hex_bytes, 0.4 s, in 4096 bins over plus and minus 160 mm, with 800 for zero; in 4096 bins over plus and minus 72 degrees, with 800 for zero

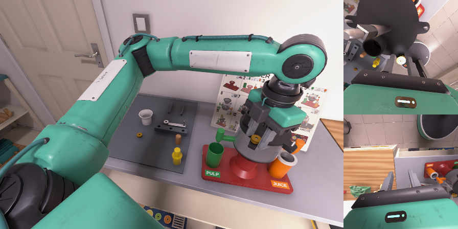R 603 205 81, 0 100 0, -99 0 11, 43. L 223 311 273, 0 100 0, 30 0 -96, 35. Base. Head 36 40. Camera 565, 0 64 76, 100 0 0

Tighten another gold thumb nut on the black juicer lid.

8048037FD8008008009D080080A8018057FA24DAEA800800800800800
